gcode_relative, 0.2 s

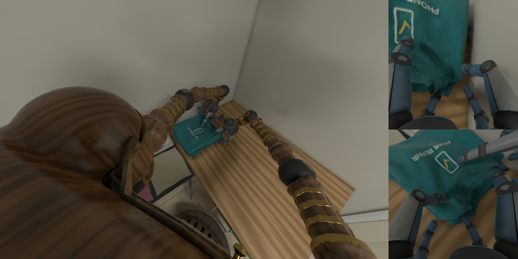R 702 318 855, -22 57 -79, 88 -23 -42, 62, tips 0 -37 179, 115 0 177, 0 44 179, -80 0 179. L 773 516 857, -32 37 -88, -45 75 48, 61, tips 0 37 179, 122 0 174, -1 -44 179, -53 0 179. Base. Head 40 50. Camera 99 53 1648, 49 41 -77, 64 -77 0

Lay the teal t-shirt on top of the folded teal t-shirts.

T1 G91 G1 X12.1 Y-3.9 Z0.6 A-0.4 B-1.7 C0.1 S62.1
T2 G91 G1 X10.1 Y-3.4 Z1.3 A-0.5 B-1.3 C0.1 S61.6
